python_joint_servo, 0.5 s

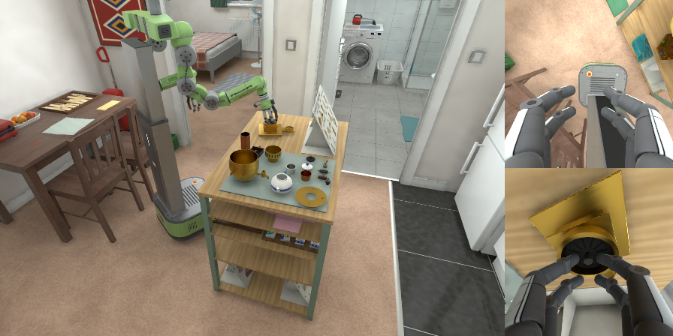R joints 24 -7 45 74 130 114 84, 501 -445 943, 20 -32 -93, 85 52 0, 25, tips 18 -21 147, 18 19 147, -18 16 146, -18 -16 146. L joints -22 -54 42 117 132 132 -117, 237 134 894, 0 0 -100, 0 -100 0, 40, tips 18 28 146, 18 -28 146, -18 -28 146, -18 28 146. Torso joints 788. Base. Camera -604 -1744 1794, 47 66 -58, 80 -59 -2
right.servo_j([0.424, -0.127, 0.781, 1.299, 2.272, 1.994, 1.466])
right.gripper.move(0.025)
right.move_thumb(0.018, -0.021, 0.147)
right.move_index(0.018, 0.019, 0.147)
right.move_middle(-0.018, 0.016, 0.146)
right.move_ring(-0.018, -0.016, 0.146)
left.servo_j([-0.379, -0.946, 0.734, 2.037, 2.300, 2.303, -2.034])
left.gripper.move(0.040)
left.move_thumb(0.018, 0.028, 0.146)
left.move_index(0.018, -0.028, 0.146)
left.move_middle(-0.018, -0.028, 0.146)
left.move_ring(-0.018, 0.028, 0.146)
torso.move(0.788)
base.move(0.000, 0.000, 0.000)

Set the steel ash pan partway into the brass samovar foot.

right.servo_j([0.429, -0.131, 0.836, 1.298, 2.214, 2.085, 1.422])
right.gripper.move(0.054)
right.move_thumb(0.018, -0.037, 0.147)
right.move_index(0.018, 0.037, 0.147)
right.move_middle(-0.018, 0.037, 0.146)
right.move_ring(-0.018, -0.037, 0.146)
left.move_index(0.018, -0.027, 0.146)
left.move_middle(-0.018, -0.027, 0.146)
left.move_ring(-0.018, 0.027, 0.146)
